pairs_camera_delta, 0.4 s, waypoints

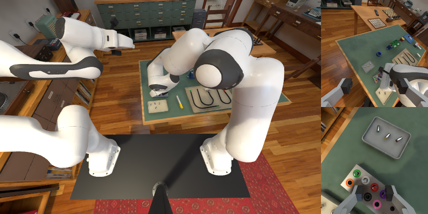R -9 -133 868, -32 13 94, 78 -52 34, 38. L -190 -334 594, 57 -22 79, 82 23 -53, 80. Camera 701, 0 -54 -84

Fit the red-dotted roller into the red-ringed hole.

R: position x=+20 y=-13 z=-67 rotation rx=+0.0 ry=+0.1 rz=+0.1 grip=+42 | L: position x=+0 y=+0 z=+0
